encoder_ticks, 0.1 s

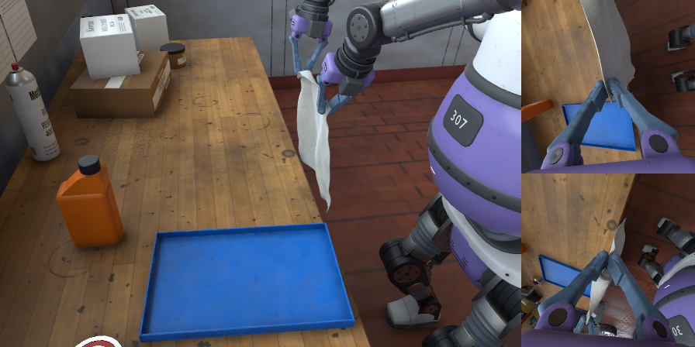R joints 117 53 -111 115 -79 72 148, 465 -224 230, 17 13 -98, -99 0 -17, 2. L joints 131 16 -128 106 -54 35 -26, 467 -7 246, 18 -41 -89, -98 0 -20, 1. Torso joints 234. Camera 709 722 645, -12 -79 -60, -99 15 0
3382,2648,779,3351,1145,2872,3732,2,3542,2231,596,3251,1437,2447,1754,1,234

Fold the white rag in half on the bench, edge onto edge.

3350,2599,760,3265,1132,2838,3697,2,3491,2206,581,3173,1409,2442,1718,0,233
